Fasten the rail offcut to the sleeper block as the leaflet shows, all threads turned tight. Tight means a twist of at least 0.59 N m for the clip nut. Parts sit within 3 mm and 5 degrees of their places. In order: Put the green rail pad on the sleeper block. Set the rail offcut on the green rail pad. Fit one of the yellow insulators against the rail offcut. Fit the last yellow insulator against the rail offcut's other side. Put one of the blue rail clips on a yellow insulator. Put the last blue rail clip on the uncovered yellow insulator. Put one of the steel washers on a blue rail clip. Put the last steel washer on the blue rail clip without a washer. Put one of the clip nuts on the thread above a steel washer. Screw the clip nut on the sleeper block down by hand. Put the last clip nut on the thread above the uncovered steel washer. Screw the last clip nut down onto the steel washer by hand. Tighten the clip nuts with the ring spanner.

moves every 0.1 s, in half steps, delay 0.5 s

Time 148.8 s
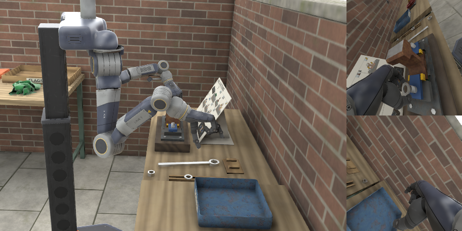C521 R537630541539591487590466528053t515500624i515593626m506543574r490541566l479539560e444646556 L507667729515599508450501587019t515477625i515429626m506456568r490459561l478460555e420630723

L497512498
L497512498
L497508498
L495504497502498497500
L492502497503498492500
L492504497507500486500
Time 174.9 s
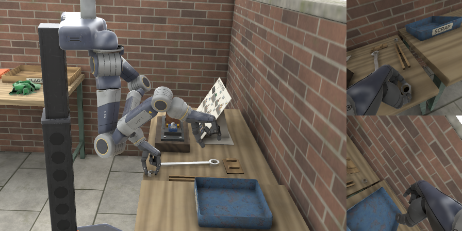C521 R538631540539591487590466529031t514515625i515579626m506543574r491540566l479539560e444646556 L483699599501593462400501499015t515474624i515434626m506455563r490457556l478458551e461628693

L498448503e517482511
L499424504500502500500e524472514
L500408507e527466518
L499400512500504500500e524462521
L500398514500506500500e523460523
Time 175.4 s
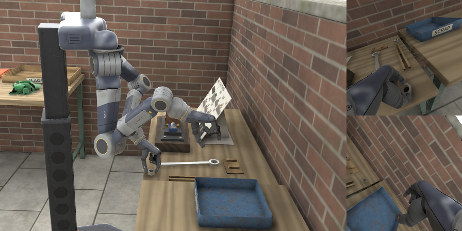C521 R538631540539591487590466529031t514515625i515579626m506543574r491540566l479539560e444646556 L483695600501593463400501500015t515474624i515434626m506455563r490457556l478458551e461627694

L501398520500506500500e522456525
L503400524500506500500e520454528
L504402529e516452533
L504402537500504500500e511450537
L505406542500506500500e503448546
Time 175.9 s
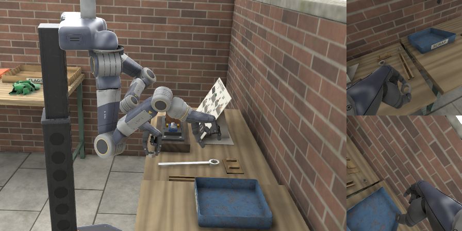C521 R538631540539591487590466529031t514515625i515579626m506543574r491540566l479539560e444646556 L484673602500593463400501502015t515474624i515434626m506455563r490457556l478458551e467620698

L505410549500506500500e496444553
L508412556500504500500
L509416562500504500500
L510424567500506500500
L511430573502506501500
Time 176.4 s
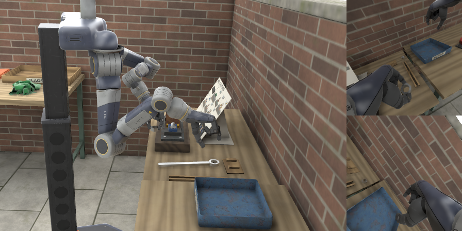C521 R538631540539591487590466529031t514515625i515579626m506543574r491540566l479539560e444646556 L485645610498593463400501506015t515474624i515434626m506455563r490457556l478458551e472607707

L511434580500504500500e432458572
L511442584500504500500e418468572
L513450588500506500500e406484567
L515458592500506500500e403496555
L516466595500504500500e404506542
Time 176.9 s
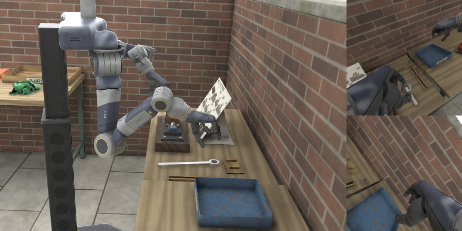C521 R538631540539591487590466529031t514515625i515579626m506543574r491540566l479539560e444646556 L488623626496593463401501511015t515474624i515434626m506455563r490457556l478458551e466593724

L516474598499506502500e409514528
L515484599
L517492600500506500500
L517502600
L515510599503506499500e450522500
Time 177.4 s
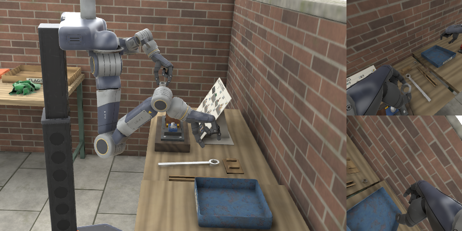C521 R537631540539591487590466529031t514515625i515579626m506543574r491540566l479539560e444646556 L492608651495593464401501516015t515474624i515434626m506455563r490457556l478458551e443586742

L516520598503506499500e458520498
L516528595500504500500e467524495
L515536592500504500500e476526493
L515544589503506499500e484524492
L513554584503506499500e490524491
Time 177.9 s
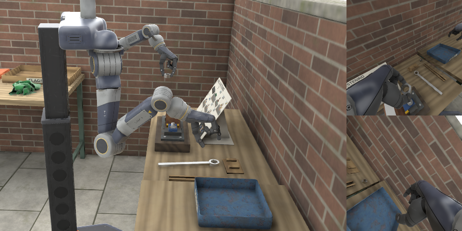C521 R537631541539591487590466529031t514515625i515579626m506543574r491540566l479539560e444646556 L497606679493593463402500520015t515474624i515434626m506455563r490457556l478458551e421593747

L512562578500504500500e495524489
L510570572500504500500e498526489
L510576564503506499500e503526488
L509582554503506499500e509528487
L508588546e510530485
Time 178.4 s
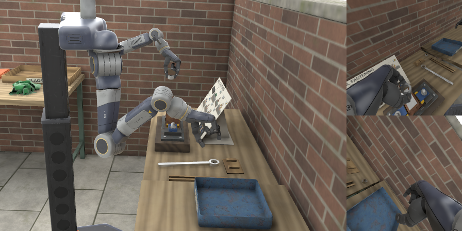C521 R537630541539591487590466529031t514515625i515579626m506543574r491540566l479539560e444646556 L502616705491593464403500525015t515474624i515434626m506455563r490457556l478458551e412599745

L504592537500504500500t502488497e510530485
L504594527500506500500e513528485
L502588518501504498500e514528483
L501578510501504498500e511524483
L498554503
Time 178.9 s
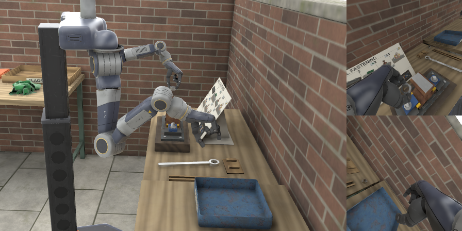C521 R537631541539591487590466529031t514515625i515579626m506543574r491540566l479539560e444646556 L506640725489593464405500530015t515474624i515434626m506455563r490457556l478458551e412609741

L499528502
L499510502
L498502499
hold
hold
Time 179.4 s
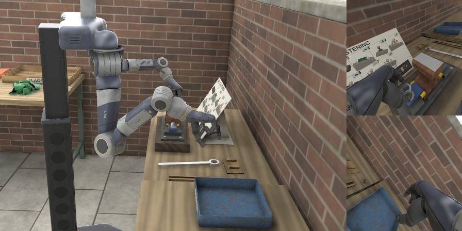C521 R537631541539591487590466529031t514515625i515579626m506543574r491540566l479539560e444646556 L506662730488592464406501534014t516474624i515434626m506455563r490457556l478458551e415615737

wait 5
L498498496
hold
hold
hold
L499502497
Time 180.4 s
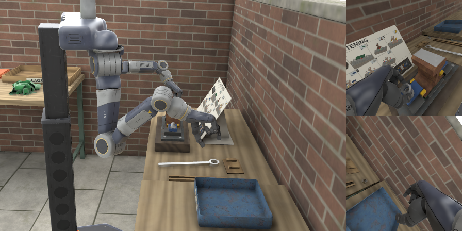C521 R537631541539591487590466529031t514515625i515579626m506543574r491540566l479539560e444646556 L506665730488593464406501534014t516474624i515434626m506455563r490457556l478458551e416616736

L499506497503500499500
L499508497
L499510497
L499512497
L499510497
L498510499
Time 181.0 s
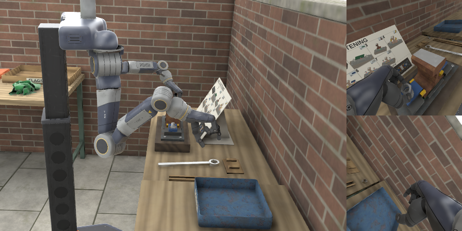C521 R537631541539591487590466529031t514515625i515579626m506543574r491540566l479539560e444646556 L506665730488593465406501534014t516474624i515434626m506455563r490457556l478458551e415617736

L498512499
L498510499
L498506499
hold
hold
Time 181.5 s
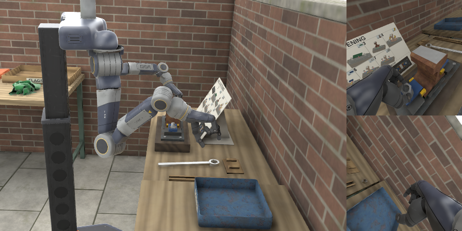C521 R537631541539591487590466529031t514515625i515579626m506543574r491540566l479539560e444646556 L507669729488593466406500534014t516474624i515434626m506455563r490457556l478458551e416618735

Lt500491498i501509498
Lt500497499i500503499
Lt500501500i500499500
Lt500502500i500498500
Lt500503500i500497500
Lt500504500i500496500
Lt500506500i500493500m500501505r500502504l501502503
Lt500504500m500502507l500501503
Lm500502507r500502507l500501504
Lm500500506r500500504l500501502
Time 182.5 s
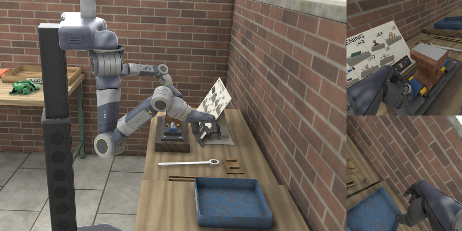C521 R537631541539591487590466529031t514515625i515579626m506543574r491540566l479539560e444646556 L507671729488593466406500534017t515476624i515432626m506455563r490457556l478458551e416619735

Lr500500504l500500502
Lm500499503r500500502l501502503
Lr500500502
Lr500500502l501501503
hold
